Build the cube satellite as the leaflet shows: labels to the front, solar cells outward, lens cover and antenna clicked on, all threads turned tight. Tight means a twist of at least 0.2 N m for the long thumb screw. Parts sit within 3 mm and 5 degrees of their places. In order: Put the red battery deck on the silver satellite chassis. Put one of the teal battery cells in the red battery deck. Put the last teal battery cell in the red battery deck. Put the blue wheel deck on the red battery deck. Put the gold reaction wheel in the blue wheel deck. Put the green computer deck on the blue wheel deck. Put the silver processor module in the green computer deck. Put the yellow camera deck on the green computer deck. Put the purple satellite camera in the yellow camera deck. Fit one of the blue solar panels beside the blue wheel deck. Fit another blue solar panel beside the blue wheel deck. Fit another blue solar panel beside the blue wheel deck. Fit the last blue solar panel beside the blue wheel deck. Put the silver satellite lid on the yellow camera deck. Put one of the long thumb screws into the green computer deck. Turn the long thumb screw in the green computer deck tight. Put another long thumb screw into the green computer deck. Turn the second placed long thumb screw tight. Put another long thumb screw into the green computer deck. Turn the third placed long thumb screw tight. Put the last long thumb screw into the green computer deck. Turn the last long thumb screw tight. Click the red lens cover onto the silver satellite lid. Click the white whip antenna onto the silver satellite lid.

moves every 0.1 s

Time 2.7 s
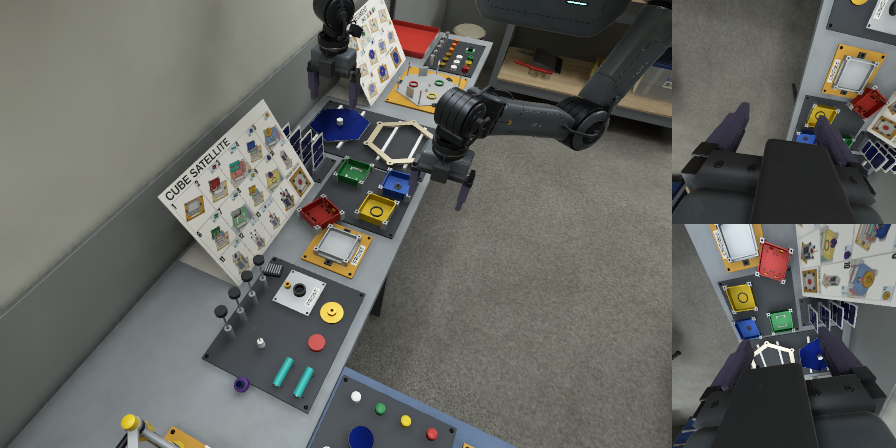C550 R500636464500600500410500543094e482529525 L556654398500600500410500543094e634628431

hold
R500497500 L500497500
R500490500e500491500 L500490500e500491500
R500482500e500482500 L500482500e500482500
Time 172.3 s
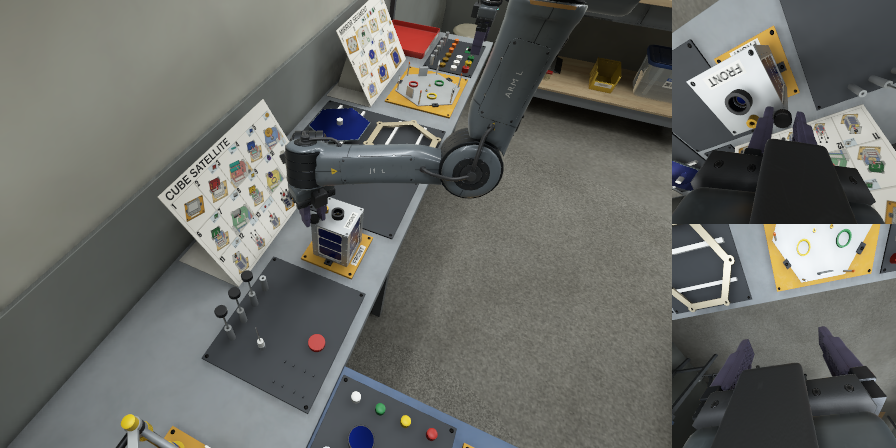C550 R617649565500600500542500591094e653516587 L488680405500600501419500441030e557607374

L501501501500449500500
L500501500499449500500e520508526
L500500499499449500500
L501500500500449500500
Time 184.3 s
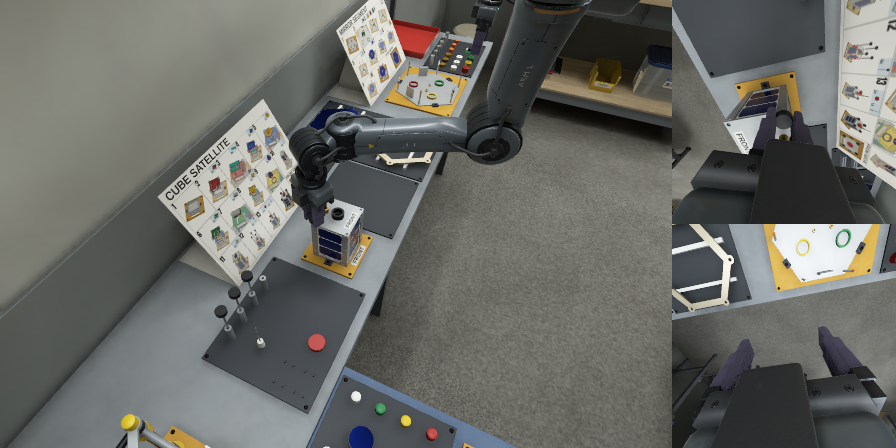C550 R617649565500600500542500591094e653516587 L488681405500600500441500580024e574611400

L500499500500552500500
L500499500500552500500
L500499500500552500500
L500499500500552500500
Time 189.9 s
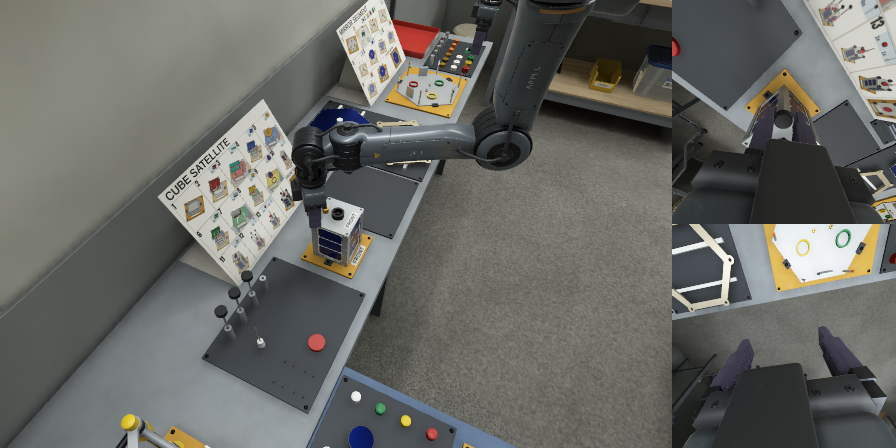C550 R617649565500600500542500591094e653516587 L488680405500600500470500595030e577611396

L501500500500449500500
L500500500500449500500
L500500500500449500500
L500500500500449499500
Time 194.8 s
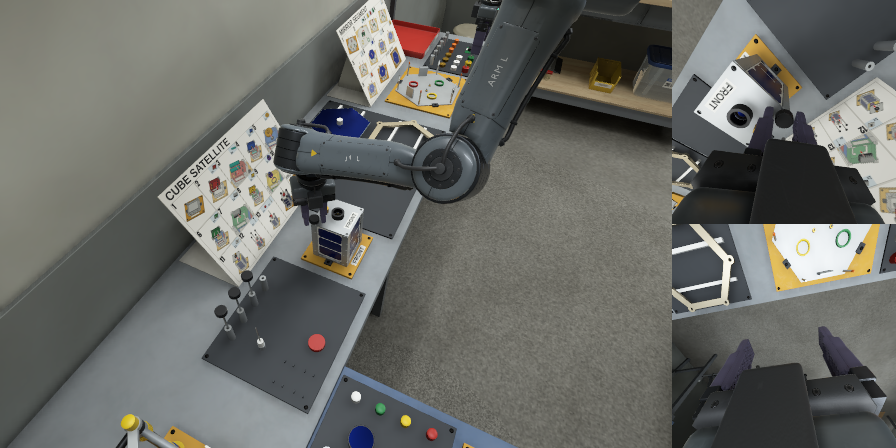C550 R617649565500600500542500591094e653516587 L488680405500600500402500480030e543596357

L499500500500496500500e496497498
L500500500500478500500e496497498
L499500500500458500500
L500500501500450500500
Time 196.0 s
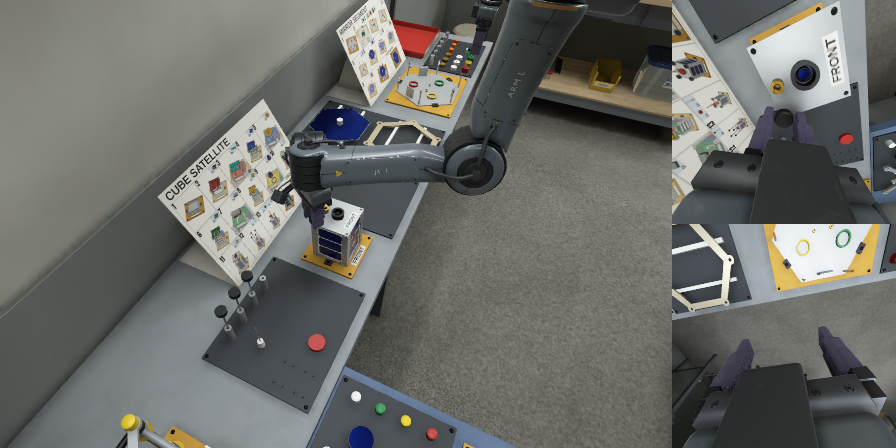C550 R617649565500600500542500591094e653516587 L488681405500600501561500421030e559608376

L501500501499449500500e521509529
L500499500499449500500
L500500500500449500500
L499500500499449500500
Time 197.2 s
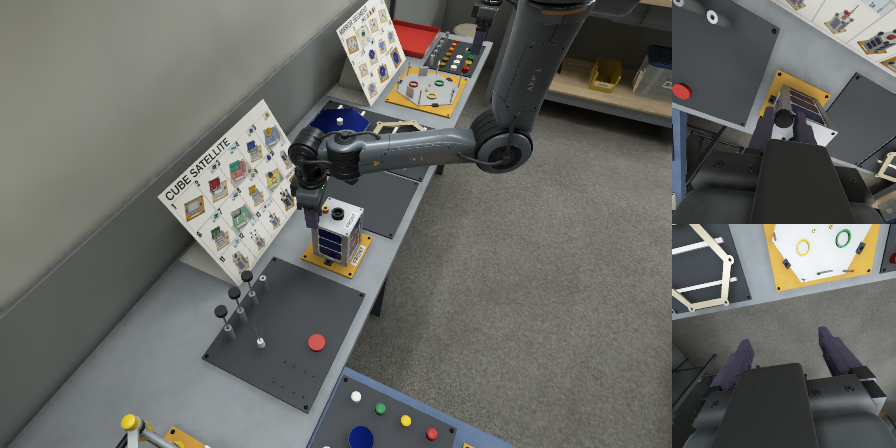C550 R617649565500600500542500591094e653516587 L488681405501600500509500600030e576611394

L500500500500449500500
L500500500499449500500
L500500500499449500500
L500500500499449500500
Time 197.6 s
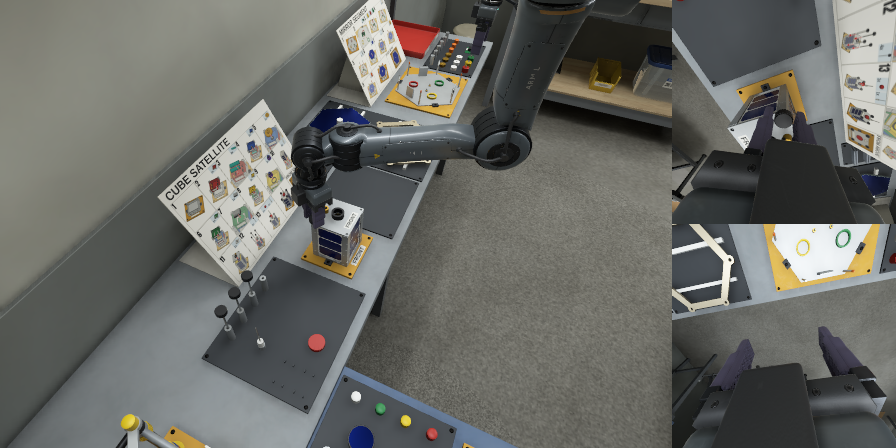C550 R617649565500600500542500591094e653516587 L488680405501600500435500576030e577611396

L500500500499449500500
L500500500499449500500
L500500500500453500500
L499500500500471501500
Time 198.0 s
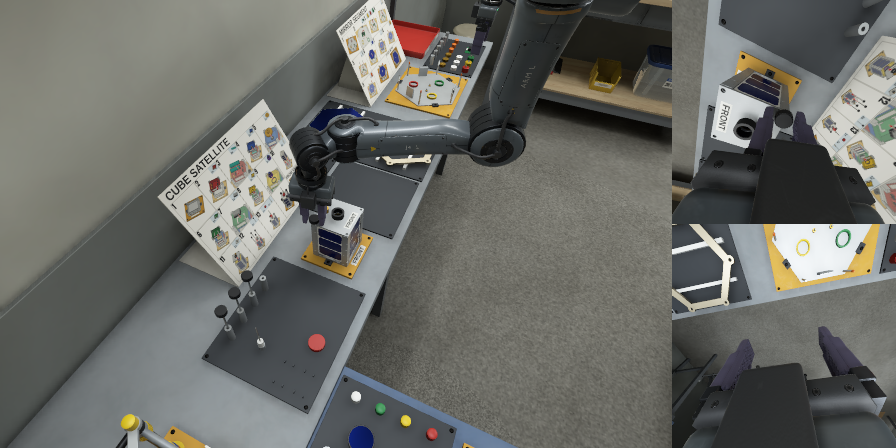C550 R617649565500600500542500591094e653516587 L488681405500600501401500514030e575611399

hold
hold
L500500500500501499470
hold
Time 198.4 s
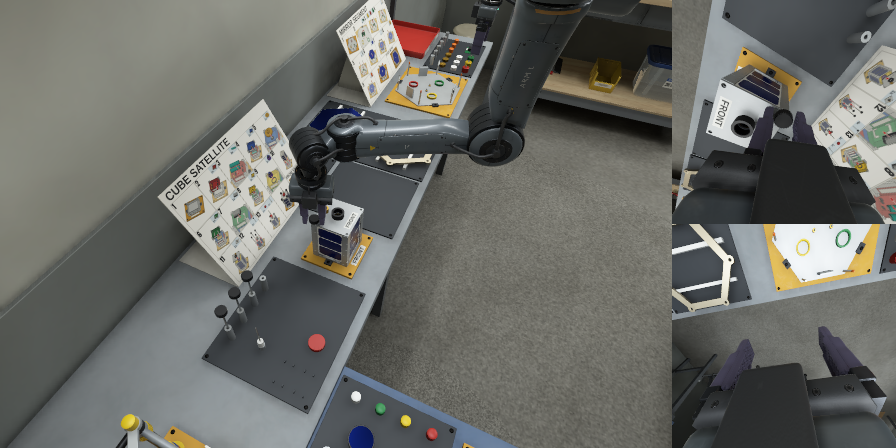C550 R617649565500600500542500591094e653516587 L488681405501600500401501511030e575611399

L500499500500500500500
hold
L500500500
hold
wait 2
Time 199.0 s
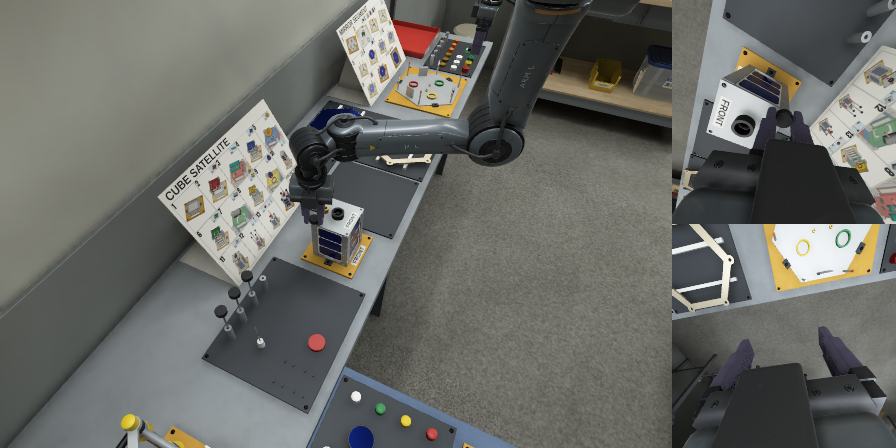C550 R617649565500600500542500591094e653516587 L488680405501600500401501511023e575611399

L500500500500522500500
L500500500500544500500
L500500500500550501500
L500500500500550501500
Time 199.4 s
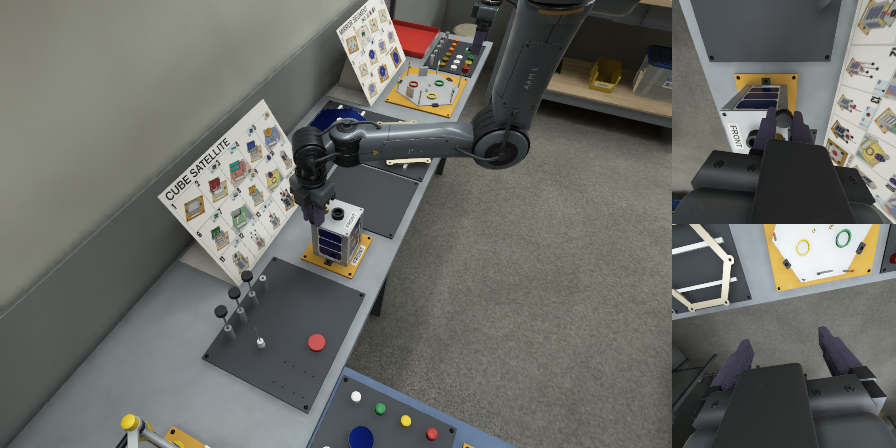C550 R617649565500600500542500591094e653516587 L488680405500600500425500567023e576611397

L500500500500551500500
L500500500500551500500
L500500500501550500500
L500500500501550500500
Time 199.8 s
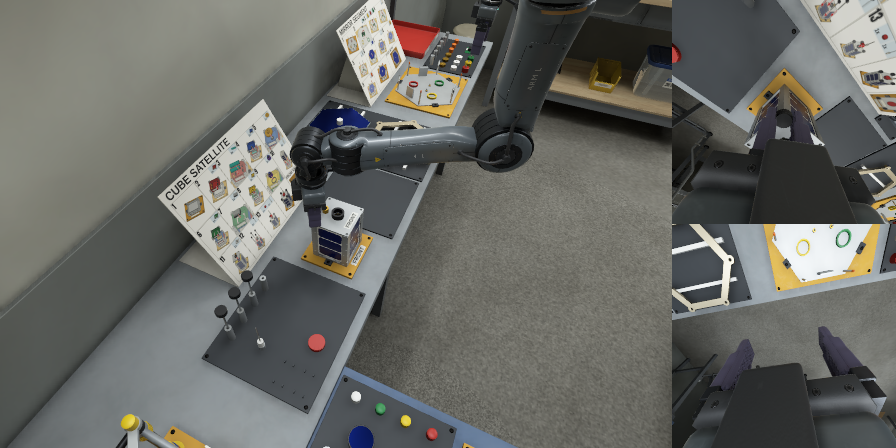C550 R617649565500600500542500591094e653516587 L488681405500600500495500600023e577611395

L500500500500550500500
L500500500500550500500
L500500500500550500500
L500500500500551500500
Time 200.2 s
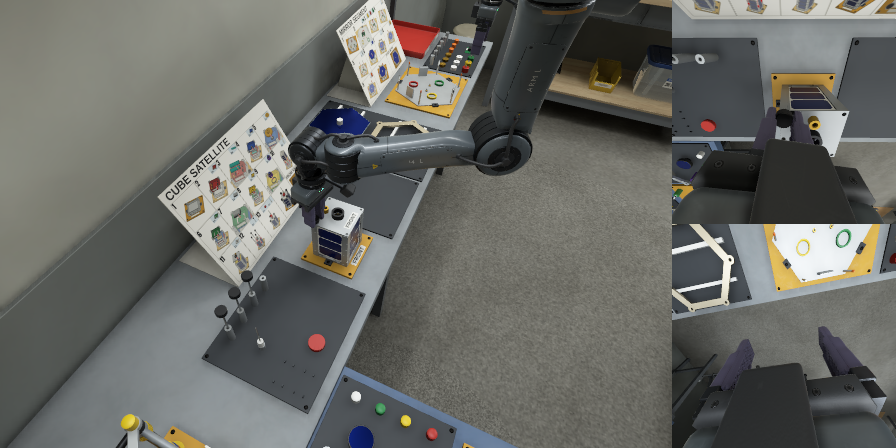C550 R617649565500600500542500591094e653516587 L488681405500600500567500575023e575611393

L500500500500551500500
L500500500500550500500
L500500501500550500500
L500500501500550500500
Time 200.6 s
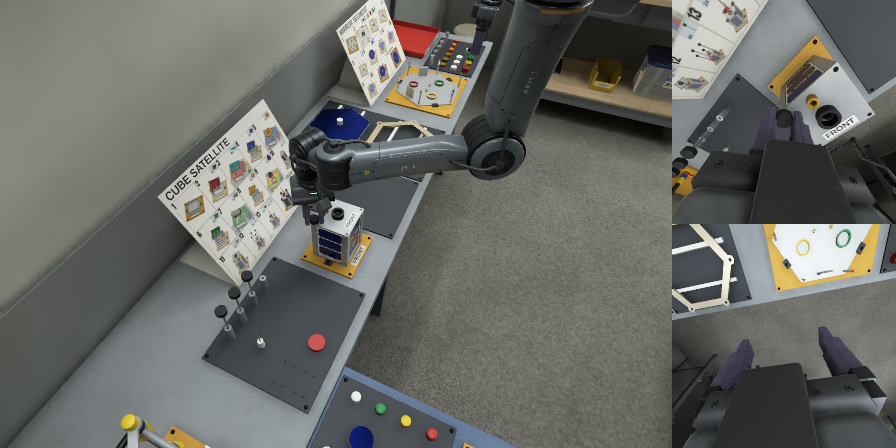C550 R617649565500600500542500591094e653516587 L488681405500600500600500506023e571611390

L500500501500550500500e483497488
L500500501500550500500
L500500501500550500500
L500500501500550500500
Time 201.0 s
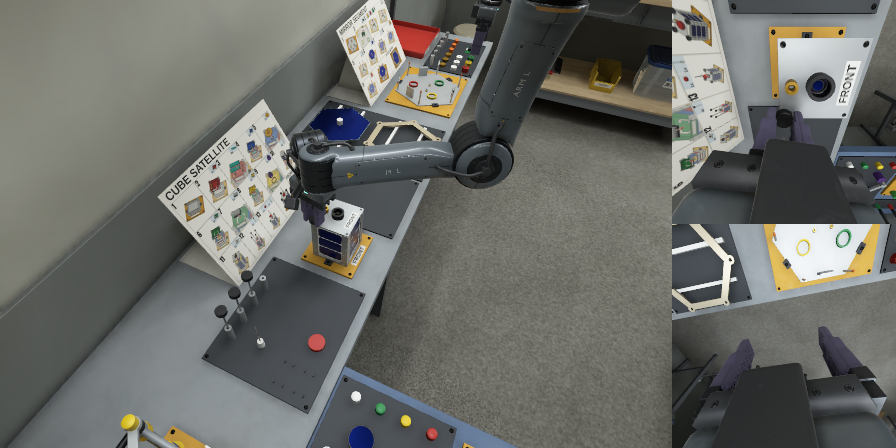C550 R617649565500600500542500591094e653516587 L488681405500600500575500434023e564610383

L500499501500551500500
L500499501500551500500e481490475
L500499500500550500500
L500499500500547500500e484489478
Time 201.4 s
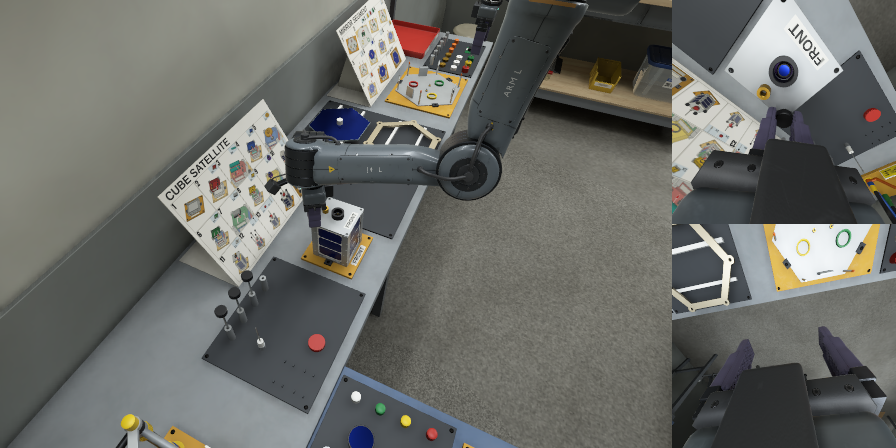C550 R617649565500600500542500591094e653516587 L488681405500600500507500400023e555605371

L501500500500529500500
hold
L500499500500502499500
hold
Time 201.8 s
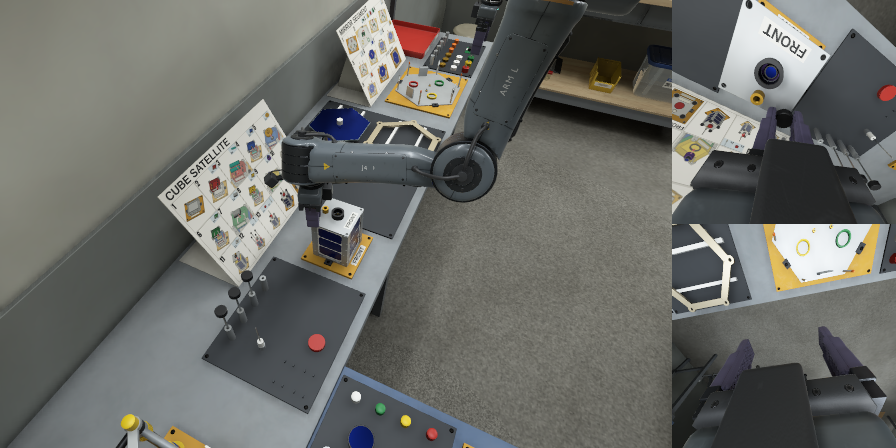C550 R617649565500600500542500591094e653516587 L488681405501600500490500400023e552604368

L500500500500500500500
hold
hold
L500499500500517500500
L500499500500535500500
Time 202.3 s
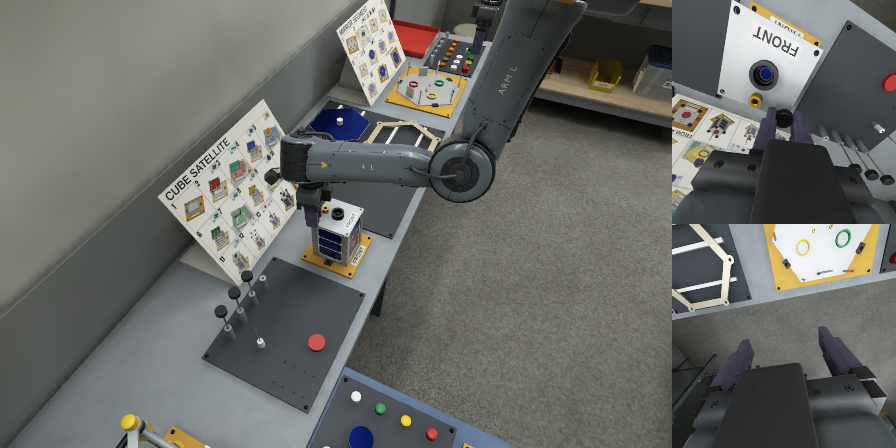C550 R617649565500600500542500591094e653516587 L488681405500600500473500404023e551603366

L500499500500542500500e489490485
L500499500500542500500
L500499500501542500500
L500499500501542500500e488490487
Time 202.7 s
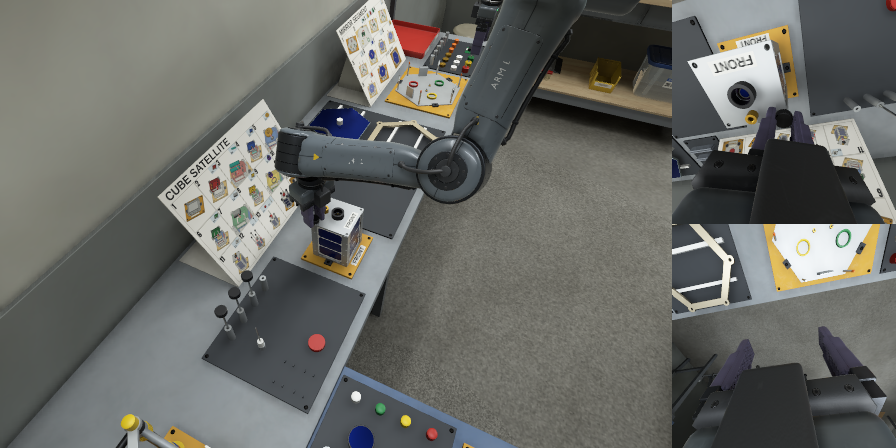C550 R617649565500600500542500591094e653516587 L488681405501600500421501439024e546598360

L500499500500542500500
L500500500500540500510
L500500500500525500506
hold
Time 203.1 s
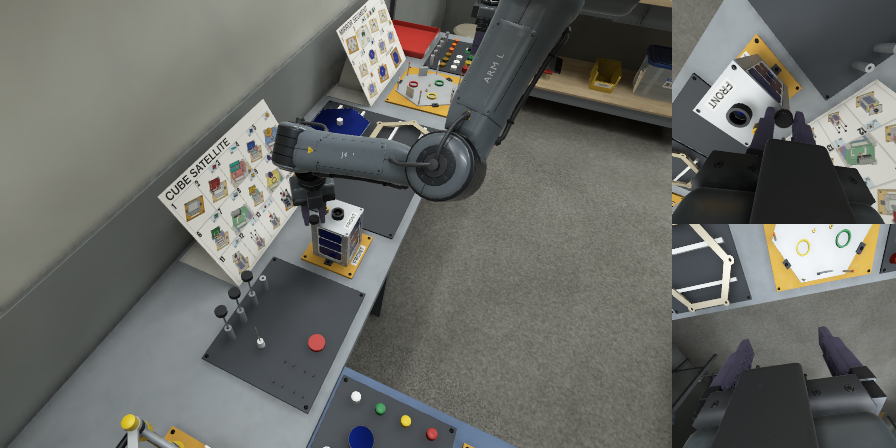C550 R617649565500600500542500591094e653516587 L488681405500600500402500480034e541594356

hold
hold
hold
hold
hold
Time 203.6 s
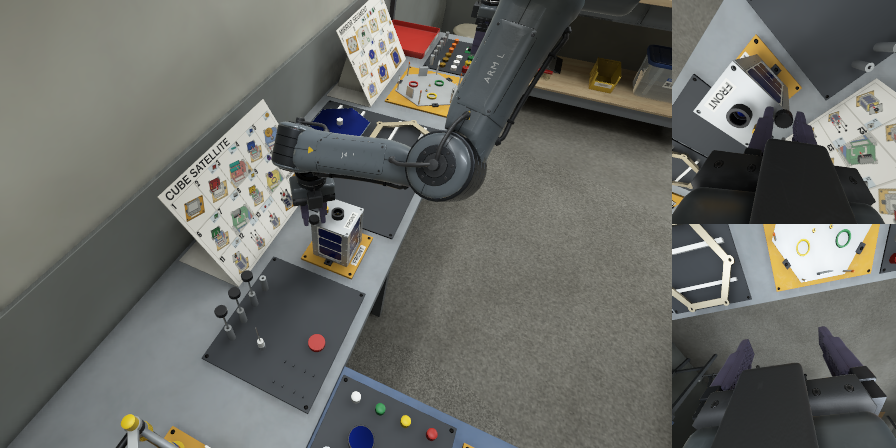C550 R617649565500600500542500591094e653516587 L488681405500600500402500480030e541594356

L499483500e491489491
L498467499501495501500e483480483
L493469495503478502500e483473476
L492482492506462502500e488471473
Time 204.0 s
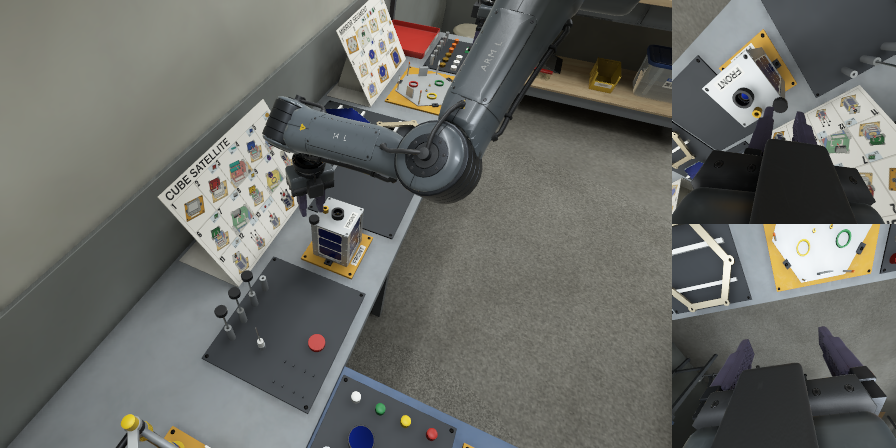C550 R617649565500600500542500591094e653516587 L486670404498600503409499458030e536587349

L489491491507455502500e500481478
L489497490507454502500e512496486
L489500491507454503500
L488501490507453503503
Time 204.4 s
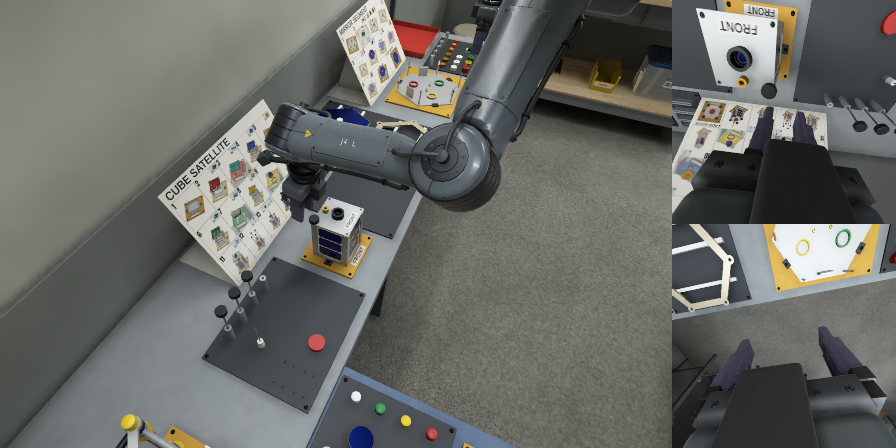C550 R617649565500600500542500591094e653516587 L481668400489599509459504409030e539583342

L488502489507453501500
L488502489507454500500e516511503
L488502489507454499500e516514506
L490502489507454498500e514513508
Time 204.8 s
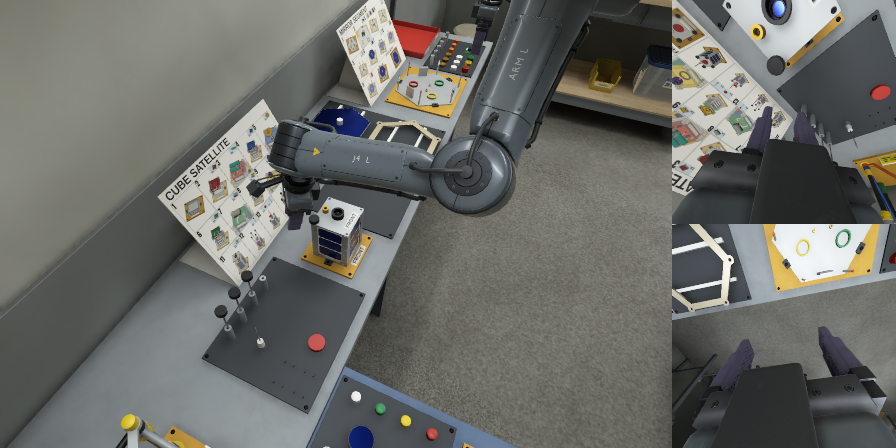C550 R617649565500600500542500591094e653516587 L476669395483598510530515406033e546587343

L489502489507454498500e512513511
L490502489507454497500e510514513
L490502489508454496500e508515515
L489502489508454496503e506514517
